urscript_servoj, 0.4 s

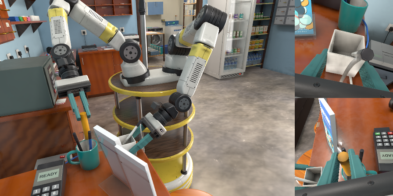R joints -80 -37 -115 123 38 8 77, 548 -442 975, 76 15 -64, 19 -98 0, 21. L joints -10 65 18 103 100 29 13, 548 -293 809, 6 -85 -53, -100 -8 0, 62. Camera 1155 -403 1270, -88 27 -40, 32 95 -5
servoj([-1.3943, -0.6446, -2.0075, 2.1430, 0.6699, 0.1410, 1.3498]) # right
rq_move(206) # right
servoj([-0.1688, 1.1298, 0.3183, 1.7916, 1.7442, 0.5147, 0.2206]) # left
rq_move(112) # left

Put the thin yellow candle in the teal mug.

servoj([-1.4002, -0.6426, -2.0268, 2.1223, 0.6641, 0.1606, 1.3499]) # right
rq_move(220) # right
servoj([-0.1697, 1.1312, 0.3178, 1.7909, 1.7466, 0.5134, 0.2173]) # left
rq_move(128) # left
